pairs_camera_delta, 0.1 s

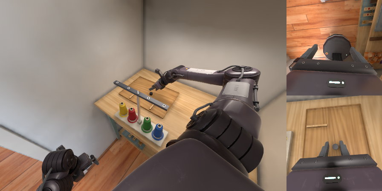R 71 -63 849, -53 28 80, 57 -58 58, 35. L -276 364 489, 0 71 71, 73 -48 48, 110. Base. Head -43 45. Camera 1465, 0 -70 -71

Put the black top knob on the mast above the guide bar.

R: position x=+0 y=+3 z=+4 | L: position x=+0 y=+0 z=+0 | base forward=+0 left=+0 turn_left=+0.0 | head pan=+0.1 tilt=-0.1
